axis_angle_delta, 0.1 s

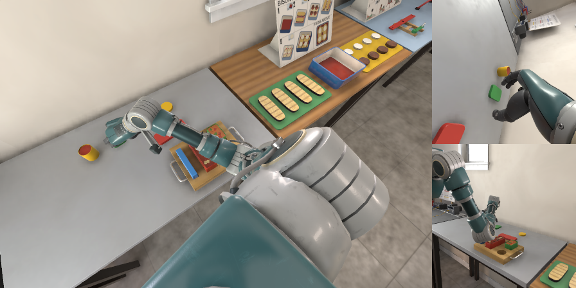R 565 -48 111, 50 -14 -86, 27 96 0, 64, tips 15 7 124, 23 86 125, 6 86 126, -10 41 66, -22 39 59. Base. Camera 99 -48 688, 33 -33 -88, -70 -71 0

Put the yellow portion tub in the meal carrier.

position: 3.1 4.3 -0.1; rotation: 0.03 -0.54 -0.84 1.2; thumb: 0.0 -0.1 0.0; middle: 0.0 0.1 0.0; ring: 0.0 0.0 -0.1; little: 0.0 0.0 0.0
